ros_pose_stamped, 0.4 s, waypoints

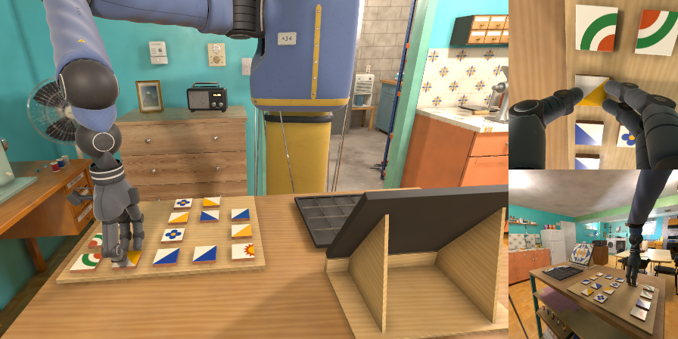R 787 -372 892, 1 0 -100, -97 -24 -1, 28, tips 0 -26 176, 15 25 178, -15 25 178. Camera 1231 0 1296, -91 -15 -39, -16 99 -2
pose: {position: {x: 0.7871, y: -0.3718, z: 0.8919}, orientation: {x: -0.788, y: 0.615, z: -0.002, w: 0.002}}
gripper: {position: 0.0284}
thumb: {thumb_x: 0.0000, thumb_y: -0.0260, thumb_z: 0.1763}
index: {index_x: 0.0152, index_y: 0.0248, index_z: 0.1778}
middle: {middle_x: -0.0152, middle_y: 0.0248, middle_z: 0.1777}

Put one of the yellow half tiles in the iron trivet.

pose: {position: {x: 0.7763, y: -0.3475, z: 0.9190}, orientation: {x: -0.810, y: 0.587, z: -0.002, w: 0.003}}
gripper: {position: 0.0136}
thumb: {thumb_x: 0.0000, thumb_y: -0.0122, thumb_z: 0.1717}
index: {index_x: 0.0152, index_y: 0.0138, index_z: 0.1748}
middle: {middle_x: -0.0152, middle_y: 0.0138, middle_z: 0.1748}
